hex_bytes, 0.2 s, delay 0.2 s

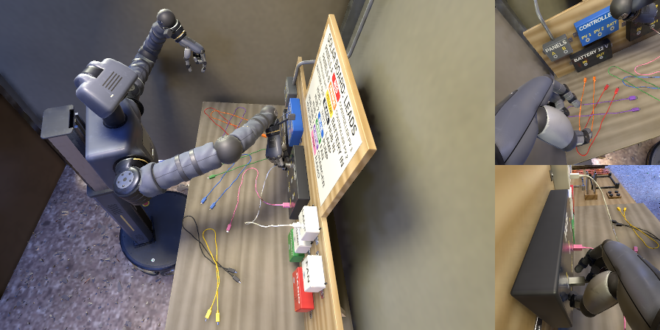R 214 924 637, 59 78 -21, -33 0 -94, 18, tips 10 26 122, 15 74 125, 6 44 72, -10 41 63, -22 40 57. L -191 752 1017, 1 97 -26, -100 0 -5, 24, tips 15 -20 125, 16 -74 126, 6 -44 74, -10 -41 66, -21 -39 60. Base. Camera 1116, 4 83 56, 100 -5 0

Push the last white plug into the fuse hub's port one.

7FA8087E2800800800A1A81F7E87FA8008008008008008007FD7F2809800800800800800800800800800BF1800800800800800800800800800800800800800800800800800800
